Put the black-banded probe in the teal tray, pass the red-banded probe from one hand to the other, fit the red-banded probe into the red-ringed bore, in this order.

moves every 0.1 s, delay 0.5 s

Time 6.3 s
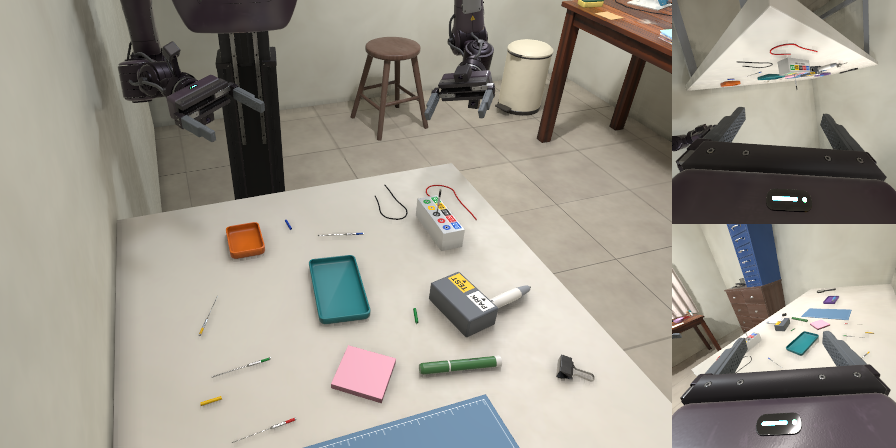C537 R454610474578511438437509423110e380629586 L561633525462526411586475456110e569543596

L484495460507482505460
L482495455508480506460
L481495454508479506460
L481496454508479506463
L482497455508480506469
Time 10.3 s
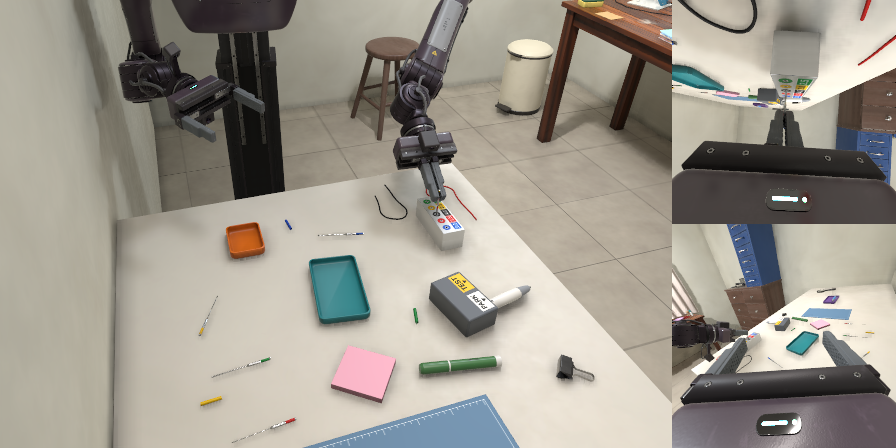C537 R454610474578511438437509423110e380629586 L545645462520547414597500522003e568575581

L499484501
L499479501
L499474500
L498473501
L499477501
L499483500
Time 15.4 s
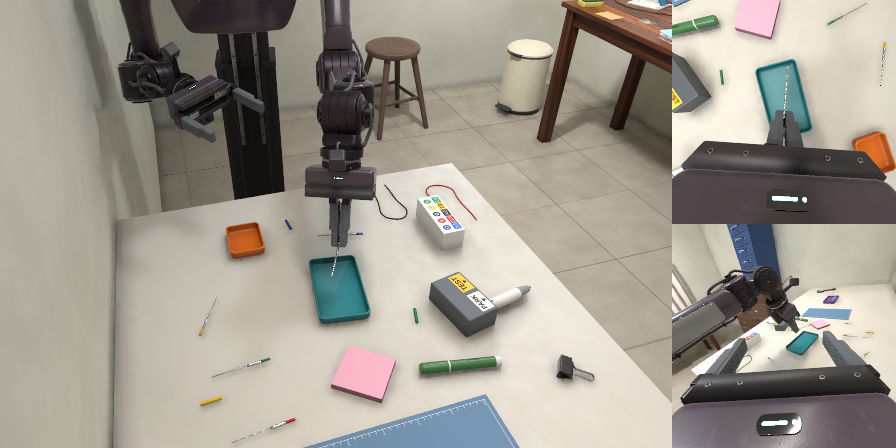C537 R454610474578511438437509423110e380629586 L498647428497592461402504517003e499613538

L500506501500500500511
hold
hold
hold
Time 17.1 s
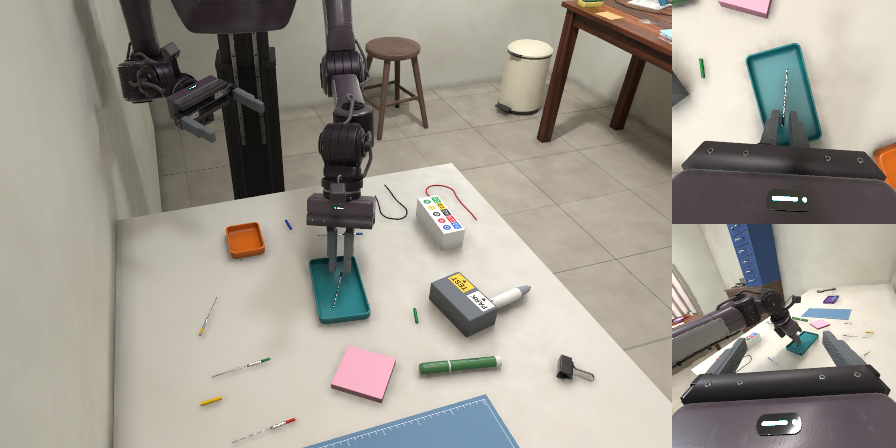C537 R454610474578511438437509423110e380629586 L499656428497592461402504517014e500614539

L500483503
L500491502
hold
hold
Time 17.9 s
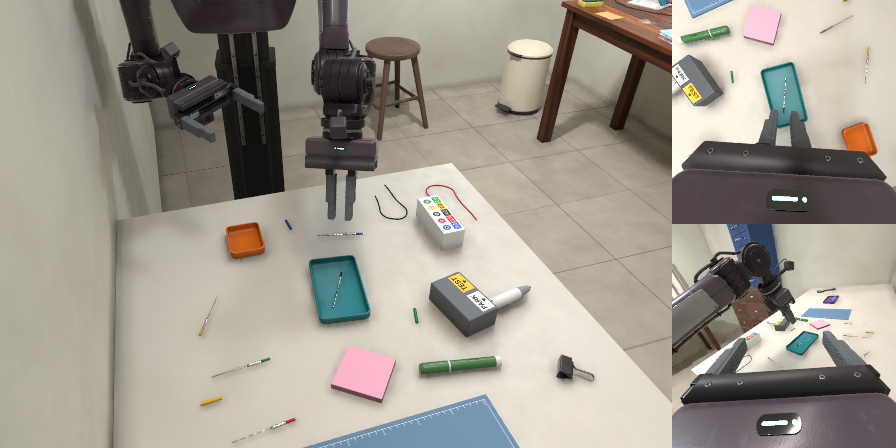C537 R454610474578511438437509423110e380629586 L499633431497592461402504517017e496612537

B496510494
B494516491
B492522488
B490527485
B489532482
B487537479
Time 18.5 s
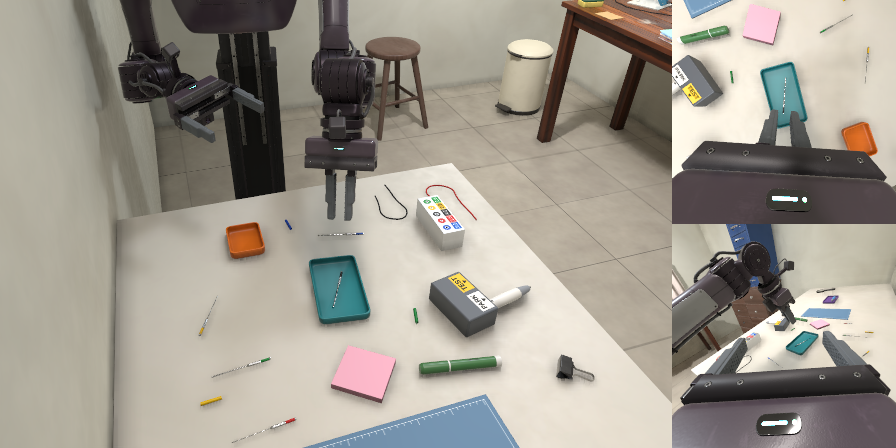C537 R454611475577511437436509424110e382629588 L499633432497592461402504518017e497612538

B485541477
B484545474
B483549472
B482553470
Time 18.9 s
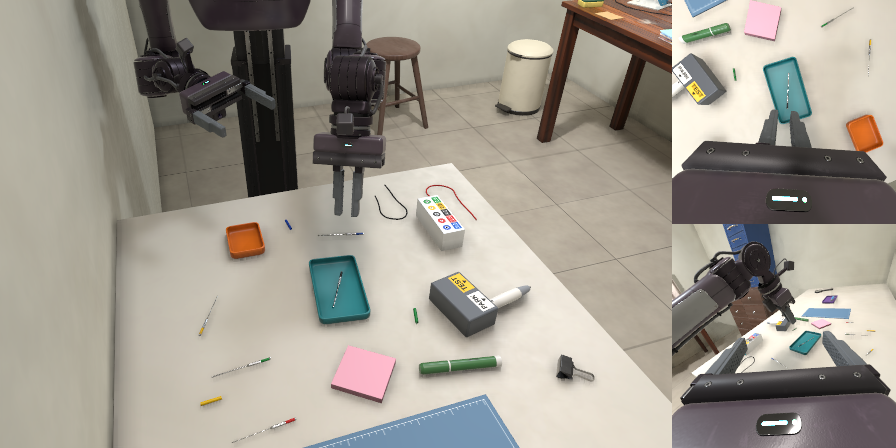C537 R460610480574511434433509426110e393629596 L503633435495592462403504522017e506613540

B481556468
B480559466
B479562465
B478564464
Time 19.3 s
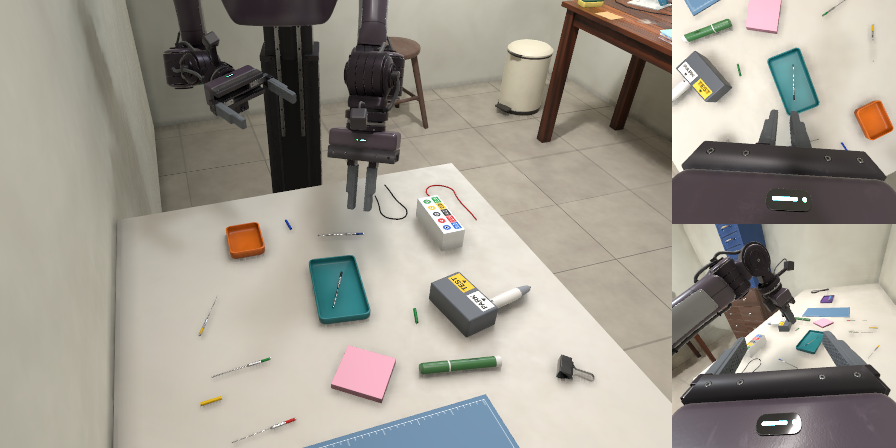C537 R471610489568511427427509433110e412629608 L510633440492592462405504531017e520612544

B477566463
B477567462
B477568461
B477569461
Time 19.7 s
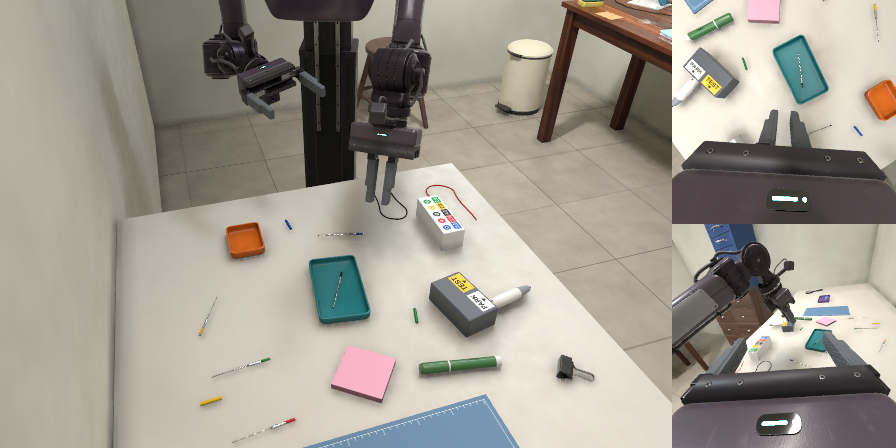C537 R485610497560511421420509441110e438629622 L518633444488592463409504541017e539612547

B477569461
B477568461
B477567462
B478565463
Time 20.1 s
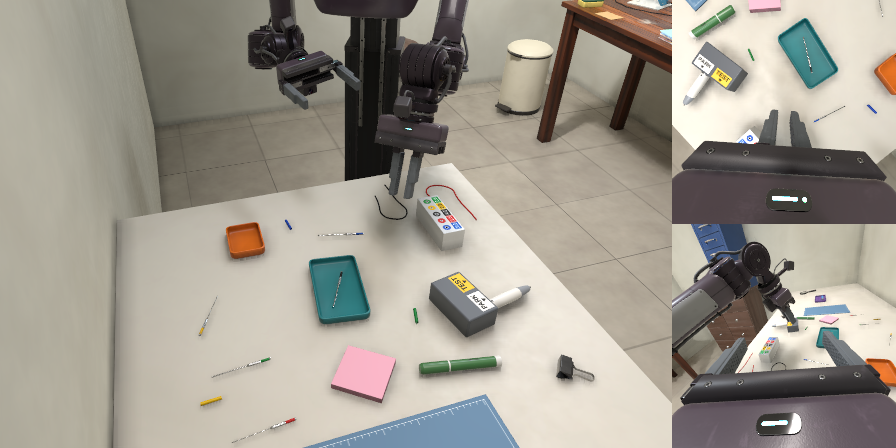C537 R502610505550511414413509451110e470629635 L529633449483592465414504551017e562612548

B479564464
B479562465
B480559466
B481555468
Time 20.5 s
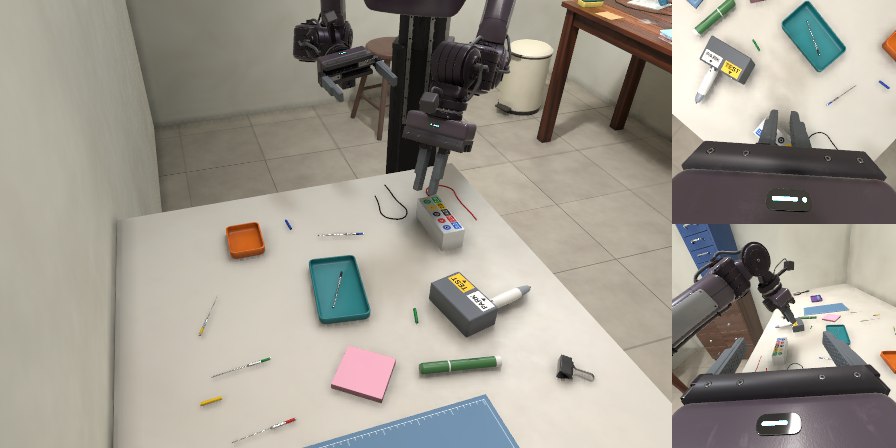C537 R520610511539511409408509462110e504629644 L540633452479592467421504561017e584612547

B482552471
B482549473
B484545474
B486540476
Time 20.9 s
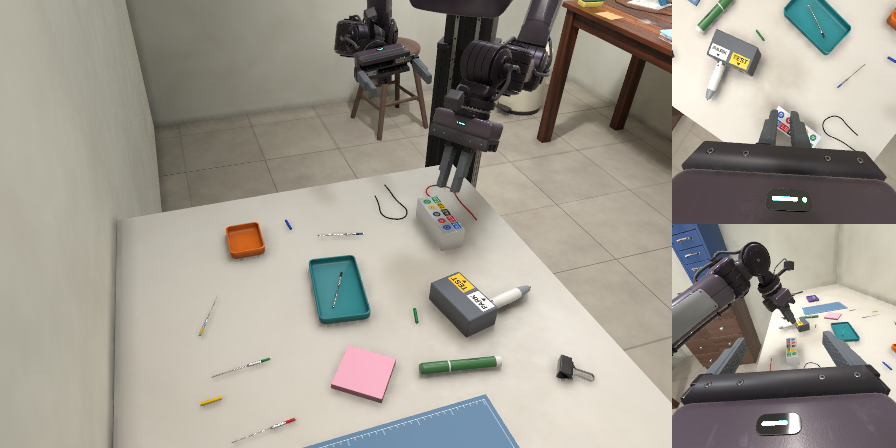C537 R537610514529511405404509472110e535629648 L550633453476592470428504569017e605612543

B487536480
B489531483
B491526485
B493520488
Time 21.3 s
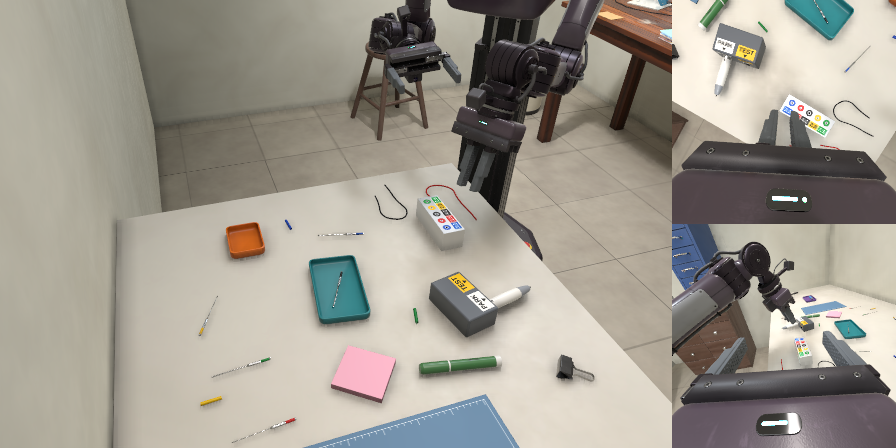C537 R549610516522511403403509479110e561629649 L557633454474592472434504575017e620612539

B494515491
B496509494
B498504497
B501503498
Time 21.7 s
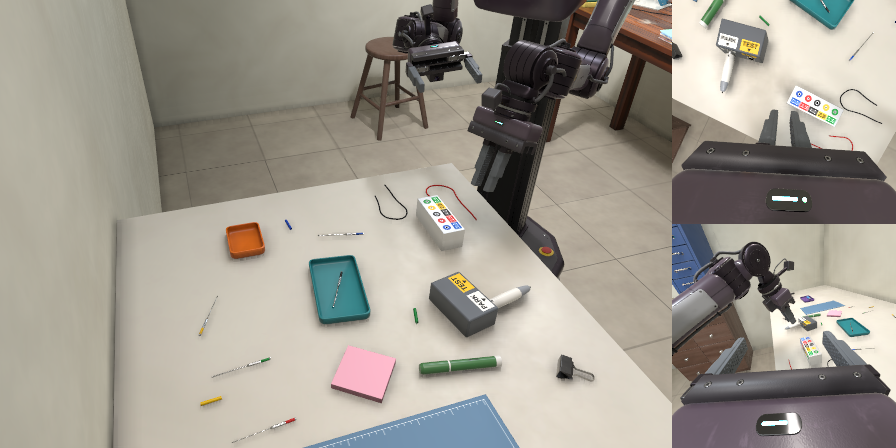C537 R557610516517511402402509484110e577629648 L563633454472592473438504578017e630612535

B503507494
B505513488
B507520483
B510526478
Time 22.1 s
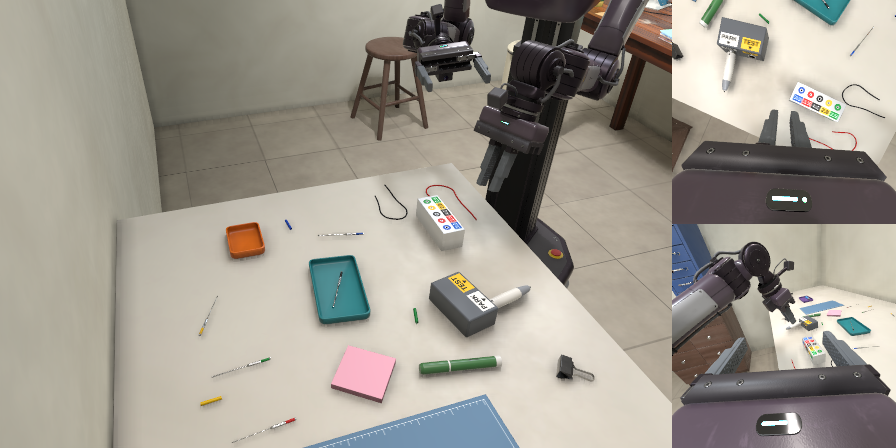C537 R560610516515511402401509486110e582629648 L564633454471592474439504579017e634612534

B512531473
B514535468
B516540464
B518545460
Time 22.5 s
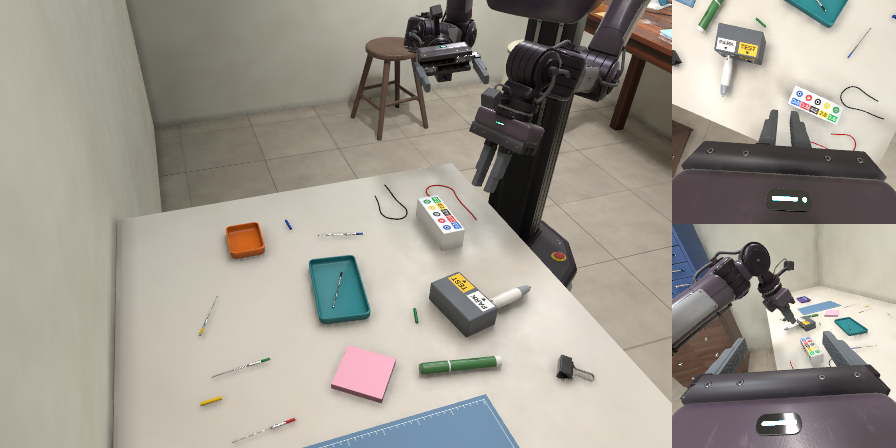C537 R559610515511511401401509490110e586629645 L561633452471592474442504581017e634612529

B520549455
B522552452
B524556449
B525559447
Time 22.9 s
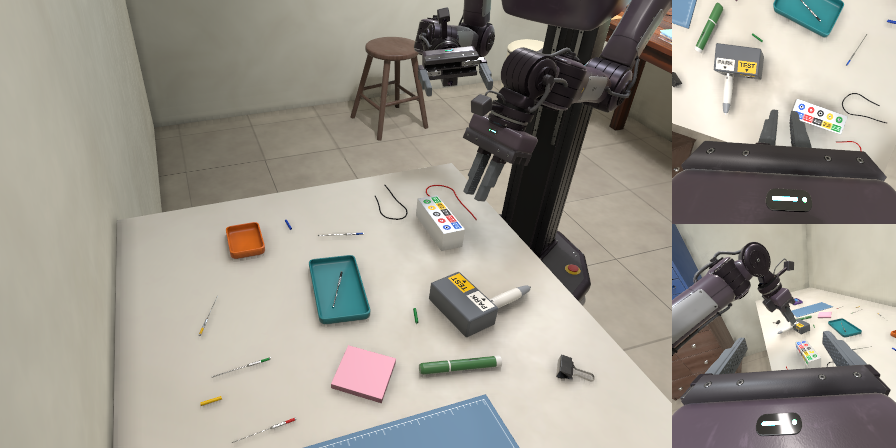C537 R558610506500511401400509501110e598629635 L553633444468592478451504587017e634612515

B526561444
B527563442
B527564441
B528565441
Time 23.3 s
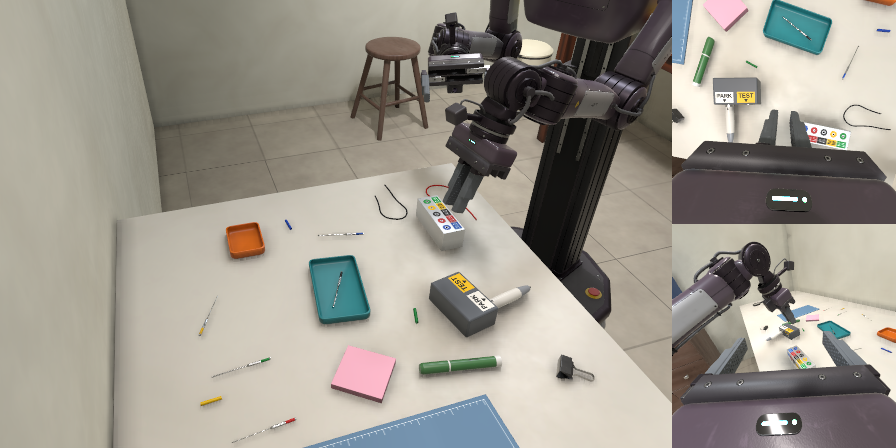C537 R555610496485511402402509516110e613629618 L541633435465592483465504594017e631612493

B528566440
B528566440
B528565441
B528564442
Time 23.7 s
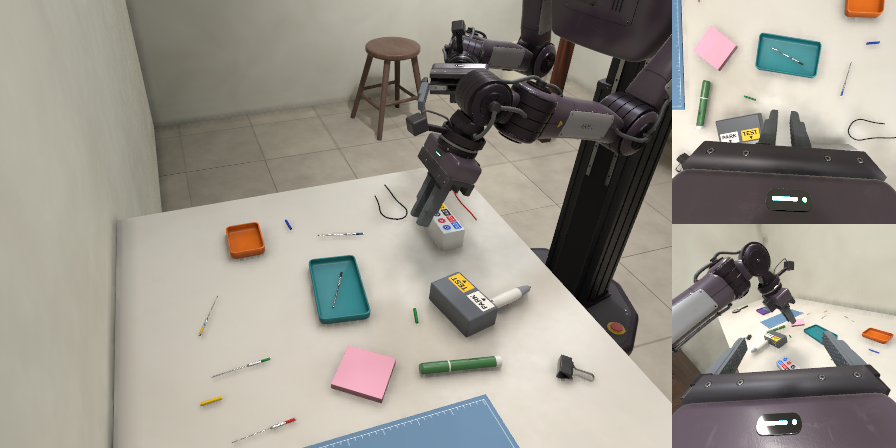C537 R551610486470511405405509531110e628629594 L527633428463592489480504598017e624612469

B526562443
B525559445
B524557448
B523554451
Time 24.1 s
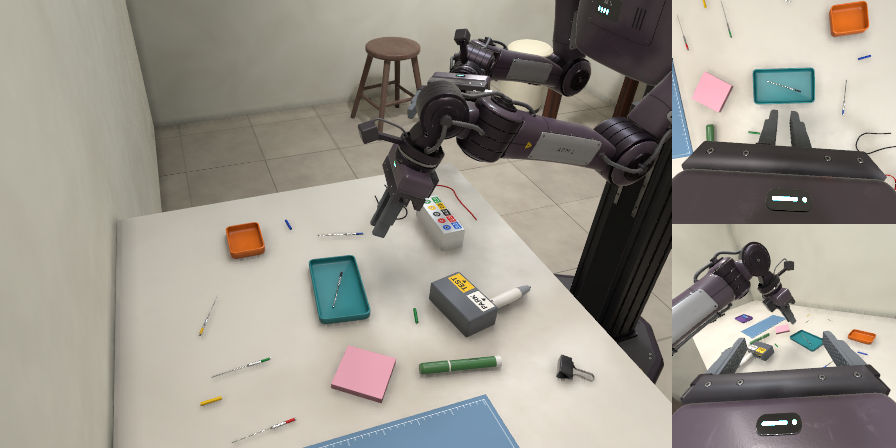C537 R542610473451511413414509550110e640629567 L507633422461592497501504600017e612612445

B521550454
B519546458
B517543462
B515538466
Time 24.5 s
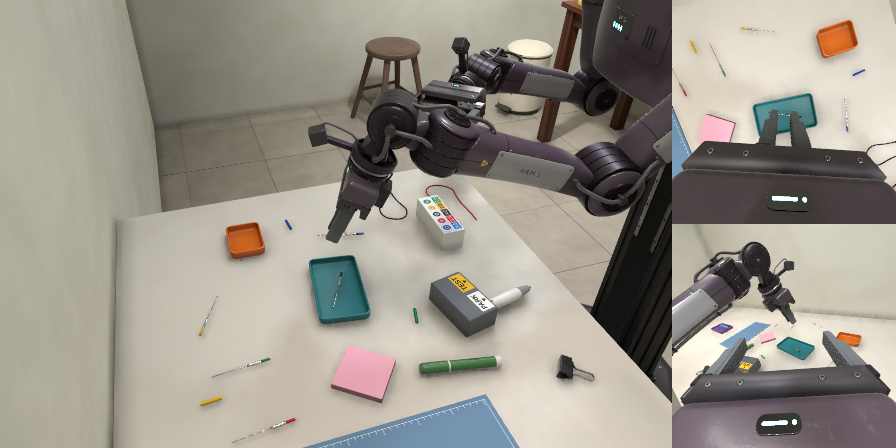C537 R534610466439511422422509562110e645629541 L492633421461592503516504599017e597612425

B513532471
B511527476
B508522480
B506516485
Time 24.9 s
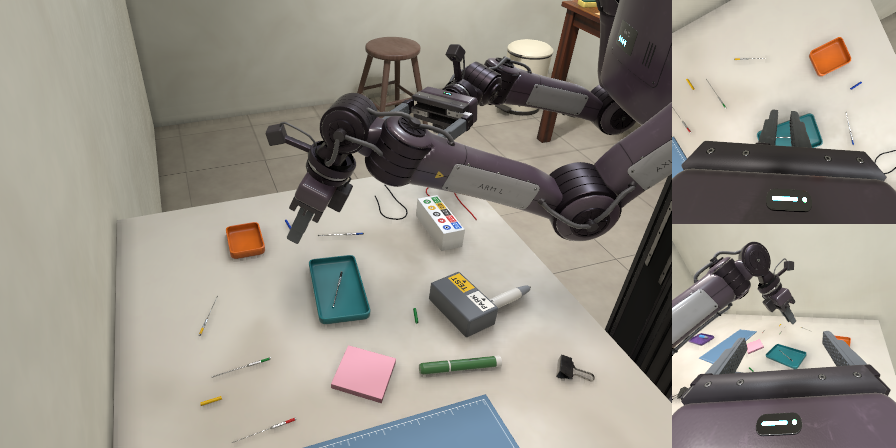C537 R526611460428511431432509573110e646629520 L477633421462592508530504595017e584612411

B504510491
hold
hold
hold
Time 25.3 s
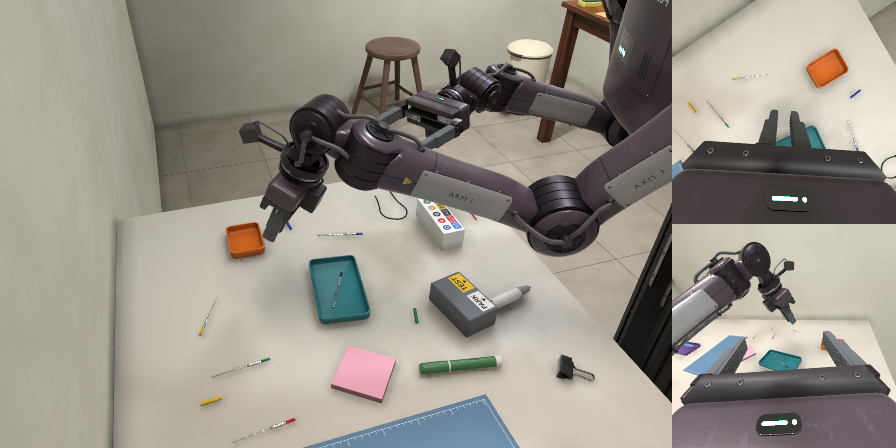C537 R521611458423511437437509577110e646629508 L470633422463592511537504593017e575612404

hold
hold
hold
R501498505499500497496 L502501491500497500500
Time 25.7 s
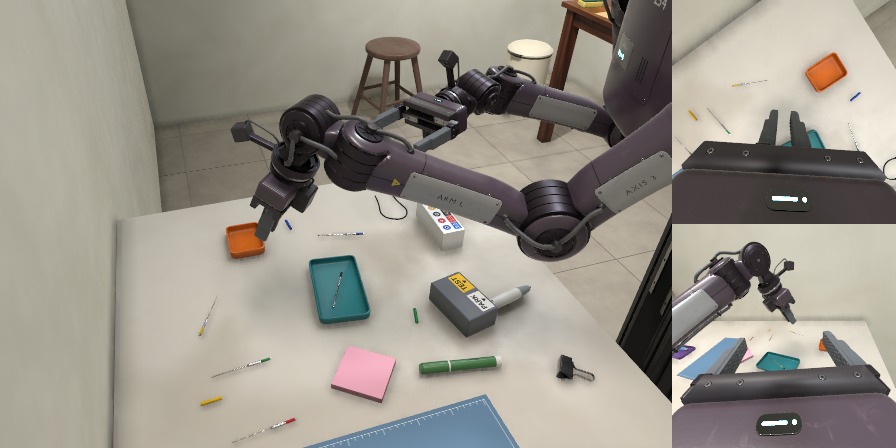C537 R520610458423511437438509578110e646629505 L469633423463592511538504593017e573612403

R502496512497501492484 L503503481500494501500
R503493520495502486500 L504505466501489501500
R503490527493502481472 L504507454501484501500
R503489531491502478500e465501527 L505509447501482501500
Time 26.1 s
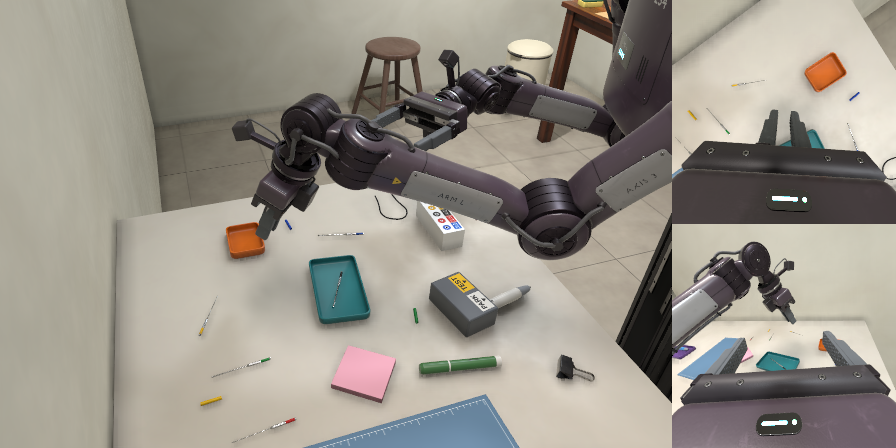C537 R521611458423512437438510578110e646629506 L469633422463592511537504593017e573612403

R503489533491503477484e459497535 L505510445501482501500
R503489534491503476500e458489552 L505510445501482502500
R504488534491503476488e461478564 L505509445500482502500
R504488535491503476500e467468566 L506509446500482501500
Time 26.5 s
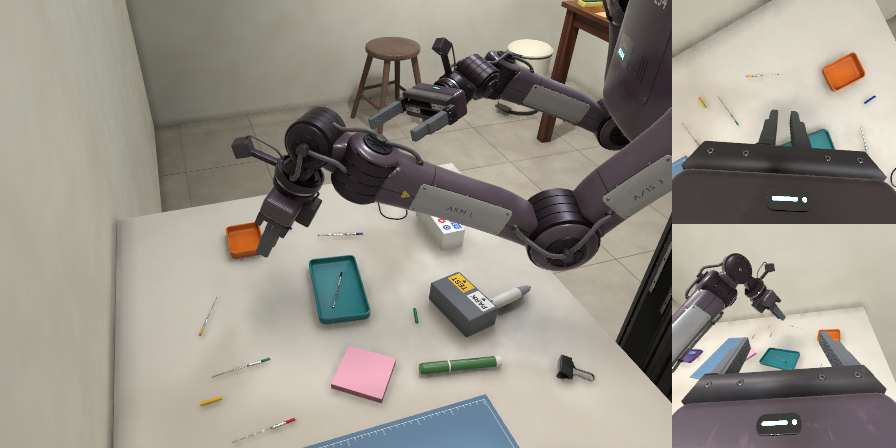C537 R521608466425522438443527578086e640629512 L470635409460592506522503598017e576616398

R505488534491502476487e473462561 L507510446501482501500
R505488533491502476500e479459554 L506516449501482502500
R505488533491503476489e484457546 L505523454500484501500
R505488531491503477500e489456540 L504528464500488501500
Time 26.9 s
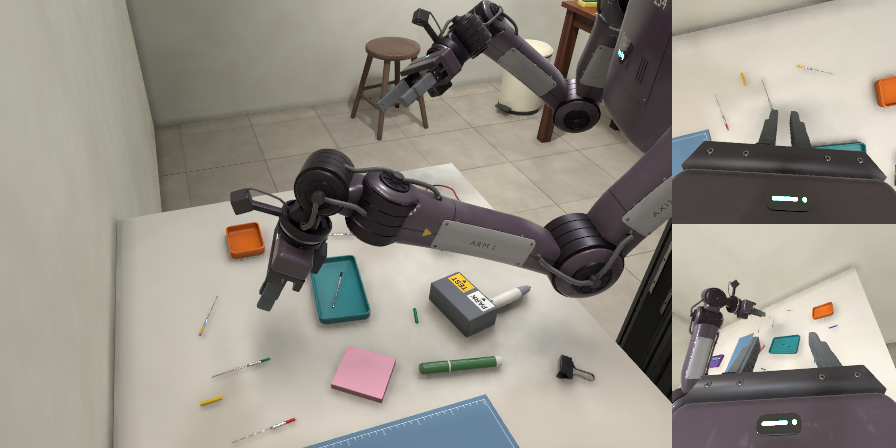C537 R522602483434541437465557574058e623625532 L472641381458591494491502600017e581619388

R505488529492503479496e494456535 L503530475500491501500
R504491522494502484500e496464525 L503524486500494501500
R503494514496501490500e497477514 L502514495
R503497507498500495500e497489506 L502507499
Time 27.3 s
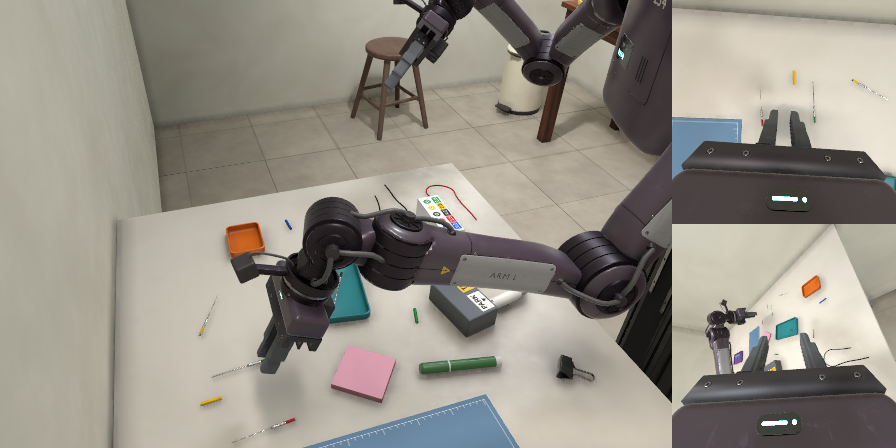C537 R524597498449554433493575566034e615607556 L474649360460590485466501594017e584620380

hold
R501499499 L501499499
hold
hold
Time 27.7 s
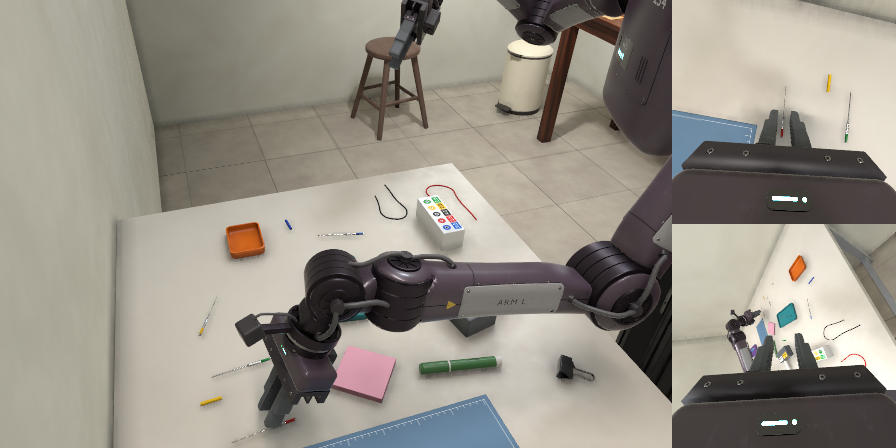C537 R525594506459558430510579560030e614592568 L475658355460590482459500591017e586620378

hold
R502499499
R503499499
hold
